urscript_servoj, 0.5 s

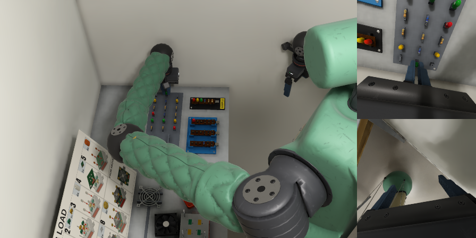R joints -19 28 16 132 35 -113 7, 425 -465 978, 1 1 -100, 1 -100 -1, 110. L joints 64 3 -90 61 67 -76 9, 833 -170 887, 0 0 -100, 79 62 0, 9. Torso joints 923. Base. Camera -105 630 2359, 44 -40 -80, -73 -68 -6
servoj([-0.3366, 0.4904, 0.2854, 2.2959, 0.6089, -1.9756, 0.1299]) # right
rq_move(0) # right
servoj([1.1120, 0.0546, -1.5660, 1.0593, 1.1692, -1.3306, 0.1492]) # left
rq_move(235) # left
set_torso([0.923])
set_base([0.000, 0.000, 0.0000])

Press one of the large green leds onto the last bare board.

servoj([1.1577, 0.1228, -1.6244, 1.2326, 1.2062, -1.3369, -0.2222]) # left
rq_move(241) # left
set_base([0.000, 0.000, 0.0002])
